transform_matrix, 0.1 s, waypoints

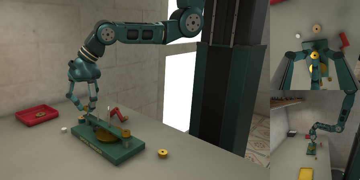R 434 -109 89, 0 0 -100, -91 42 0, 20, tips 0 -19 152, 16 9 151, -15 9 151. Base. Camera 628 484 340, -51 -80 -31, -84 54 0
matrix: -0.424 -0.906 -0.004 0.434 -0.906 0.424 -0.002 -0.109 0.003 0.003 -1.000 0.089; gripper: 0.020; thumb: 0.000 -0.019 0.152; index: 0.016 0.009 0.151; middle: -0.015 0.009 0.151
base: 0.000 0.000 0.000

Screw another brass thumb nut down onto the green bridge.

matrix: -0.424 -0.906 -0.003 0.434 -0.906 0.424 -0.002 -0.109 0.003 0.002 -1.000 0.081; gripper: 0.005; thumb: 0.000 -0.012 0.149; index: 0.007 0.005 0.147; middle: -0.007 0.004 0.147
